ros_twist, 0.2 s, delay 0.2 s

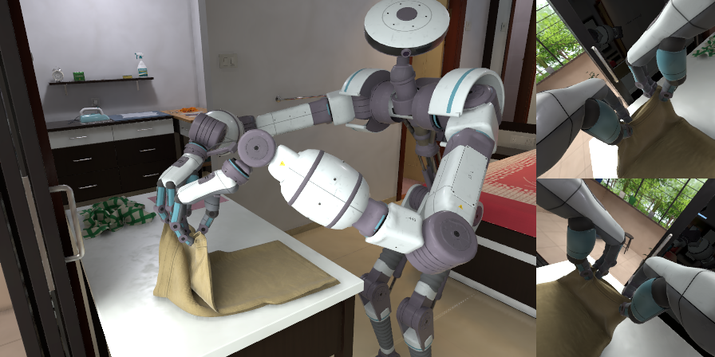R 883 -59 1017, 14 10 -98, 93 31 17, 0, tips 22 50 152, 30 69 155, 6 68 154. L 884 47 1016, 15 -11 -98, -94 30 -17, 0, tips 23 -49 153, 30 -70 155, 5 -68 154. Base. Camera 1151 805 1394, -50 -81 -30, -84 54 -3

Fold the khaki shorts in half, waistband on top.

right_twist: {linear: {x: -0.049, y: 0.003, z: 0.019}, angular: {x: 0.00, y: -0.11, z: 0.01}}
right_gripper: {position: 0.000}
right_thumb: {thumb_x: 0.000, thumb_y: 0.000, thumb_z: 0.000}
right_index: {index_x: 0.000, index_y: 0.000, index_z: 0.000}
right_middle: {middle_x: 0.000, middle_y: 0.000, middle_z: 0.000}
left_twist: {linear: {x: -0.048, y: -0.002, z: 0.018}, angular: {x: -0.04, y: -0.10, z: -0.01}}
left_gripper: {position: 0.000}
left_thumb: {thumb_x: 0.000, thumb_y: 0.000, thumb_z: 0.000}
left_index: {index_x: 0.000, index_y: 0.000, index_z: 0.000}
left_middle: {middle_x: 0.000, middle_y: 0.000, middle_z: 0.000}
cmd_vel: {linear: {x: 0.000, y: 0.000}, angular: {z: 0.00}}
